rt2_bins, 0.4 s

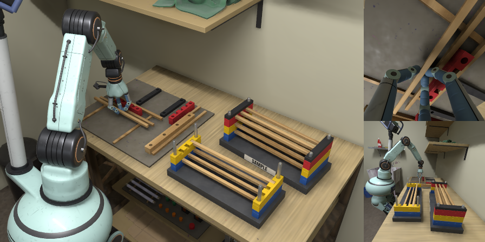R 382 260 47, 0 0 -100, 100 3 0, 9, tips 0 -17 147, 6 6 146, -9 7 145. Base. Camera -426 -884 1033, 57 55 -61, 67 -74 -4

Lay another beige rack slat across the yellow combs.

0 128 128 149 128 128 128 255 128 128 128 128 128 128 128 128 128 128 128 128
